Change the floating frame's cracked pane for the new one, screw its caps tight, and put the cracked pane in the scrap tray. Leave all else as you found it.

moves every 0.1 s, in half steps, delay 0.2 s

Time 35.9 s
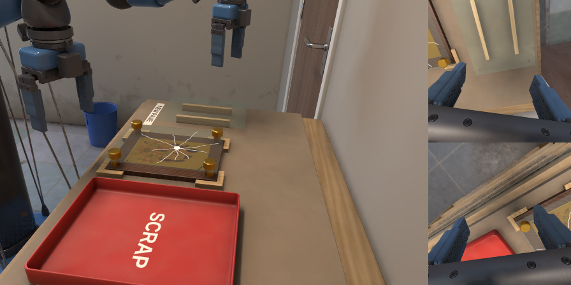C528 R435574392500600500548500588094e361538411 L510561459500600500548500588094e440525490

hold
B502497504
B507488516
B515476531
R501502494 B522465543
B528457553
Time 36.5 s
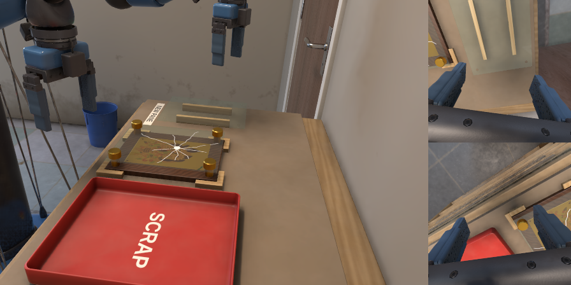C528 R439573392500600499544501590094e364538405 L511560463500600499544501590094e440525488

B531452559
B533451562
B532454561
B528459556
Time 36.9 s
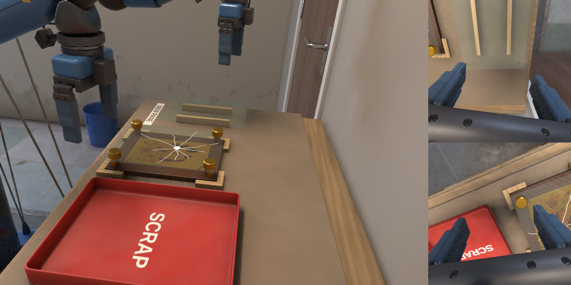C528 R454574382500600500527500596094e378538384 L513560464500600500527500596094e438525479

B523465546
B516474534
B509486520
hold
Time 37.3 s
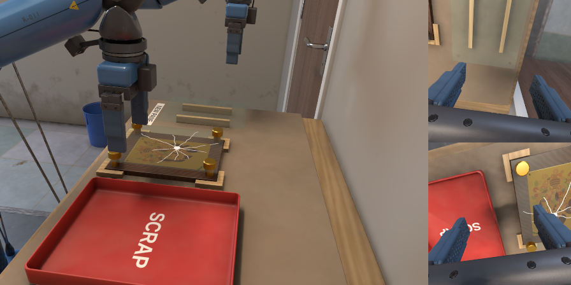C528 R469574379500600500513500599094e393538369 L515561469500600500513500599094e438525472

hold
hold
hold
hold
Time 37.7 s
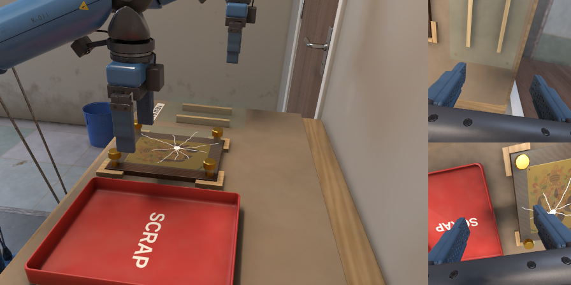C528 R469573380500600500511500599094e394538369 L515561471500600500511500599094e438525472

hold
hold
hold
hold
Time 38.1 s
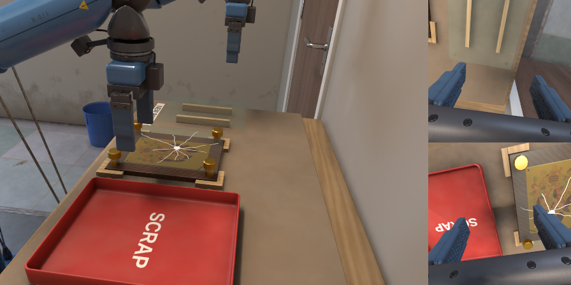C528 R470574379500600500511500599094e394538369 L515561470500600500511500599094e438525472

hold
R511504504500526500494 L481508486500530500495
R526510505500554500487 L461518469500564500487
R532512508500566500500 L447524458500584500500
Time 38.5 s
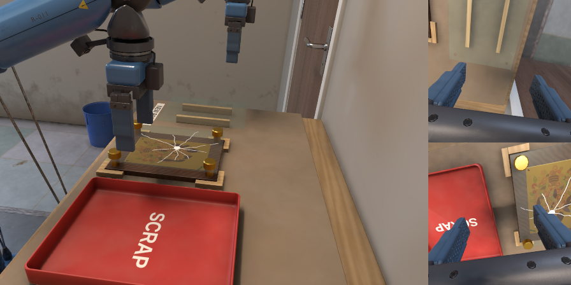C528 R471574380500600500520500598094e395538369 L513561469500600500521500598094e437526472

R532512508500570500480 L439526453500594500480
R533512510500570500500 L438528453500600500500
R533512512500572500493 L438528455500600500484
R533512512500572498500 L438528455500600500500
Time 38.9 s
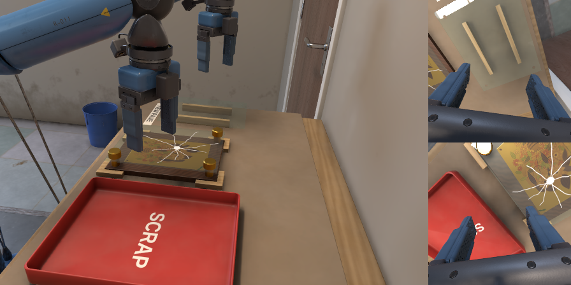C528 R478577382499600500566501575074e401536370 L500567459500600500579500561074e424532469

R533512510500572498493 L438528453500600500492
R535512509500572500500 L439528453500600502500
R533512510500572500493 L439528453500600502493
R533512510500572498500 L438528453498600500500
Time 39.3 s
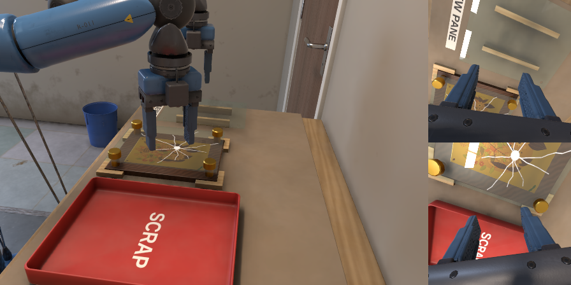C528 R486580384499600500596501528060e408534372 L486574449500600500599500488059e412537468

R533512510500572498493 L438528453498600500493
R533512510502572500500 L438528453500600500500
R533512510502572500493 L438528453500598500493
R534510507500572498500 L442526455500596500500
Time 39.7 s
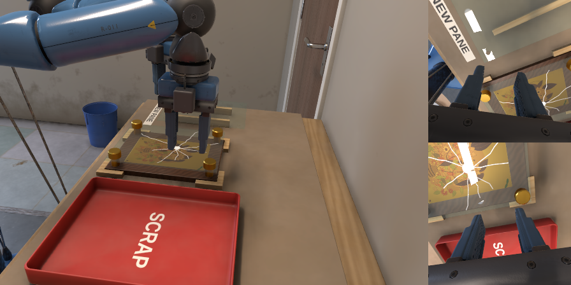C528 R493583386499600500596501473046e415531373 L472580439500600500562500422045e400539469

R533512510500570498496 L447524460500590502497
R528510509500560500500 L459520469498568502500
R522506506500546500500 L471514479498544500500
R511504504500526500500 L486506491500522500500
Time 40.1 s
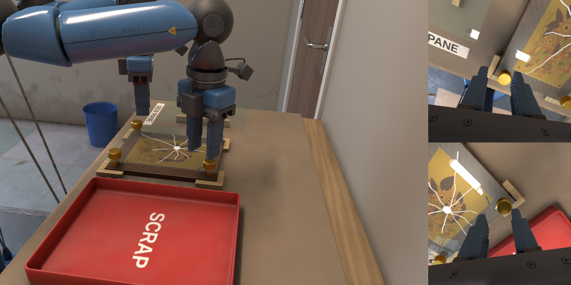C528 R500586388500600500570500428035e422527374 L461585430500600501501501400035e394540470

L495500497
R500498500 L500498500498500500500
hold
L500500500500500500500
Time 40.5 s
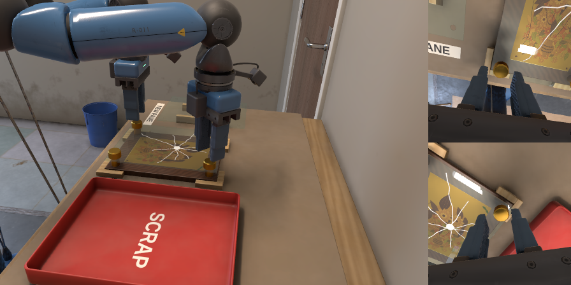C528 R502586389499600500561500421035e423526375 L459586429500600500491500400035e393540471

R500502500 L500502500
R500512498 L500512500
R502524498 L502522500
R502528498 L502526498
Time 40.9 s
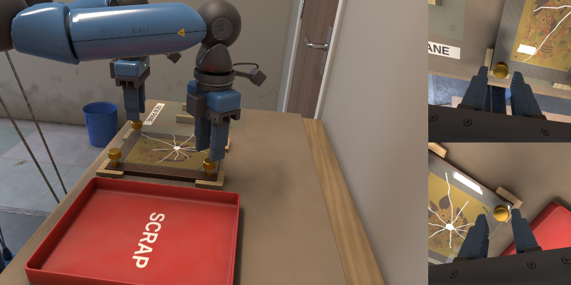C528 R502587389500600500561500421035e423526375 L459587429500600500491500400035e392540471

R500522498500500498480 L502522498500500500480
R500512498 L500514500
R500506500
hold
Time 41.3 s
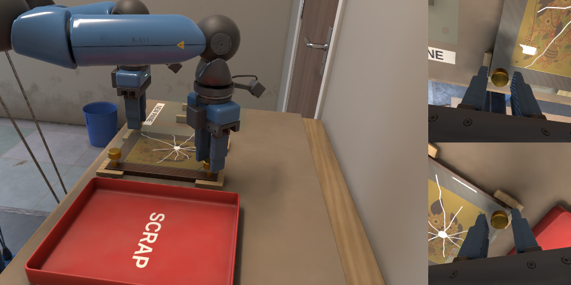C528 R502592388500600500561500421033e423526375 L460592428500600500491500400031e392540471

hold
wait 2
R500500500500490500500 L500500500500490500500
R500500500500478500500 L500500500500478500500
R500500500500464500500 L500500500500464500500
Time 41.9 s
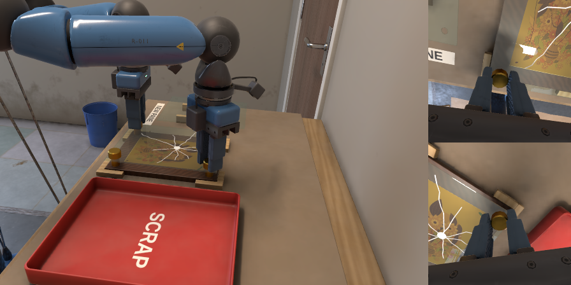C528 R502592388500600500562500421024e423526375 L459592428500600500492500400024e392540471

R500500500500448500500 L500500500500448500500
R500500500500424500500 L500500500500422500500
R500500500500402500500 L500500500500402500500
R500500500500394500500 L500500500500396500500
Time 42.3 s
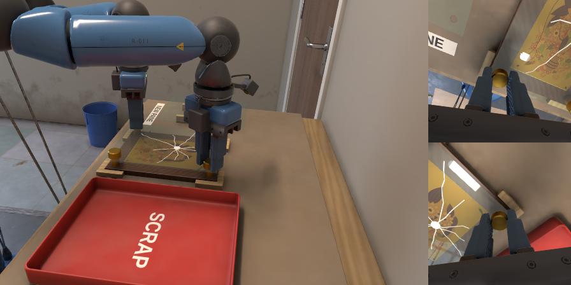C528 R502592388500600500585500447024e424526375 L459592428500600500526500403024e392540471

R500500500500394500500 L500500500500394500500
R500500500500394500500 L500500500500392500500
R500500500500392500500 L500500500500392500500
R500500500500392500500 L500500500500392500500
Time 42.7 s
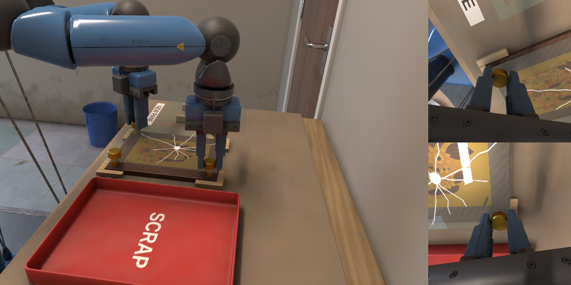C528 R502592388500600500597500524024e424526375 L459592428500600500588500452023e392540471

R500500500500392500500 L500500500500392500500
R500500500500394500500 L500500500500394500500
R500500500500394500500 L500500500500394500500
R500500500500392500500 L500500500500394500500
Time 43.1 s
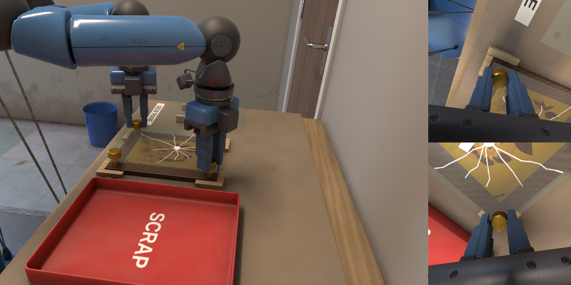C528 R502592388500600500548500588024e424526375 L459592428500600500595500532023e392540471

R500500500500392500500 L500500500500392500500
R500500500500394500500 L500500500500392500500
R500500500500394500500 L500500500500394500500
R500500500500392500500 L500500500500394500500
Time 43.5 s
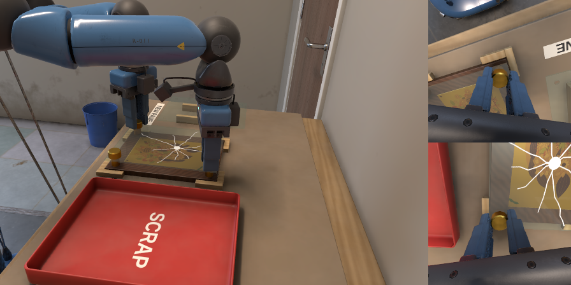C528 R502592388500600500468500595024e424526375 L459592428500600500540500591023e392540471

R500500500500392500500 L500500500500392500500
R500500500500394500500 L500500500500392500500
R500500500500394500500 L500500500500392500500
R500500500500392500500 L500500500500392500500
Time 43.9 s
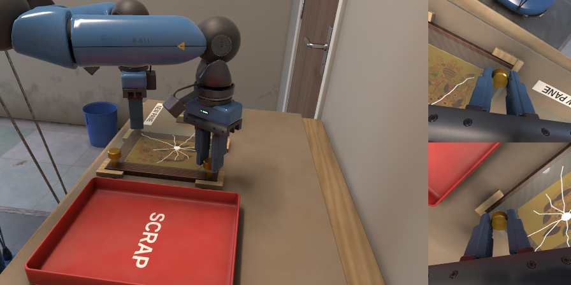C528 R502592388500600500409500541024e424526375 L459592428500600500460500592023e392540471

R500500500500392500500 L500500500500394500500
R500500500500392500500 L500500500500394500500
R500500500500392500500 L500500500500392500500
R500500500500394500500 L500500500500394500500
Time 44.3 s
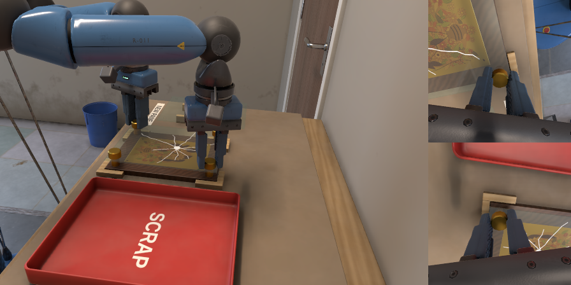C528 R502592388500600500408500460024e424526375 L459592428500600500406500533023e392540471

R500500500500400500510 L500500500500400500510
R500500500500432500508 L500500500500430500509
R500500500500466500500 L500500500500466500500
R500500500500486500500 L500500500500488500500
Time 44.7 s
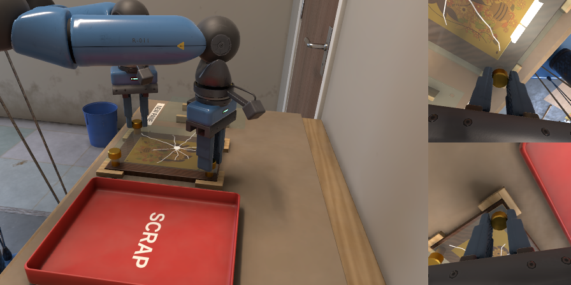C528 R502592388500600500461500408024e424526375 L459592428500600500409500458023e392540471

hold
hold
hold
hold
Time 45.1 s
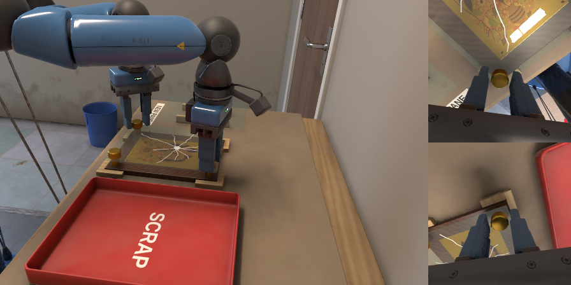C528 R502592388500600500471500404032e424526375 L460592428500600500413500450032e392540471

R500500500500528500500 L500500500500526500500
R500500500500558500500 L500500500500556500500
R500500500500582500500 L500500500500582500500
R500498500500600500500 L500498500500600500500
R500498500500606500500 L498498500500606500500
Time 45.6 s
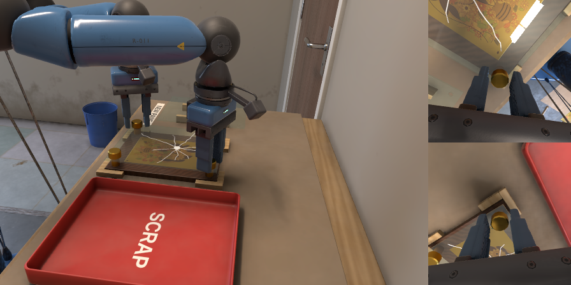C528 R502592388500600500436500423032e424526375 L460592428500600500401500487032e392540471

R500500500500608500500 L498500500500608500500
R498500500500608500500 L500500500500608500500
R498498500500608500500 L500500500500608500500
R500500500500608500500 L500500500500608500500
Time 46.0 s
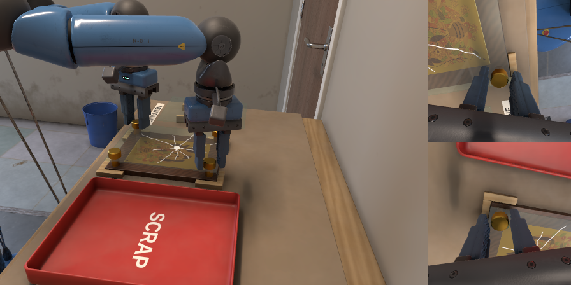C528 R502592388500600500400500495032e424526375 L459592428500600500423500564032e392540471

R500500500500608500500 L500500500500608500500
R500500500500608500500 L500500500500608500500
R500500500500608500500 L500500500500608500500
R500500500500608500500 L500498500500608500500
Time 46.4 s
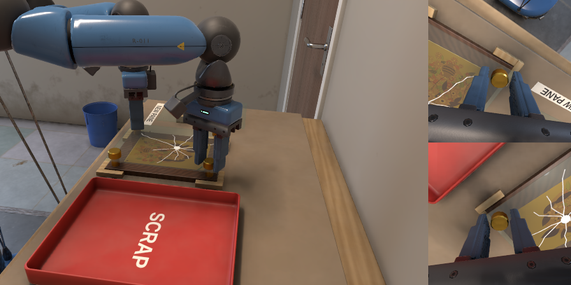C528 R502592388500600500430500571032e424526375 L460592428500600500496500600032e392540471

R500498500500608500500 L500498500500608500500
R500498500500608500500 L500500500500608500500
R500500500500608500500 L498500500500608500500
R498500500500608500500 L500500500500608500500
